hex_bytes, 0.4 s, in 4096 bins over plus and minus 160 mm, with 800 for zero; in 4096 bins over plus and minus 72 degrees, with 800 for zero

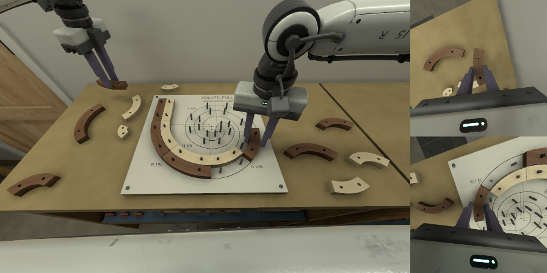R 145 321 231, 12 99 0, -92 11 37, 35. L -342 275 459, -6 100 2, 20 -1 98, 28. Base. Head -2 53. Camera 366, 0 80 60, 100 0 0

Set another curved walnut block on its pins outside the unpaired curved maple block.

80475366B7F77FE847A822FA5AB7B58107FD719DF2800800800800800
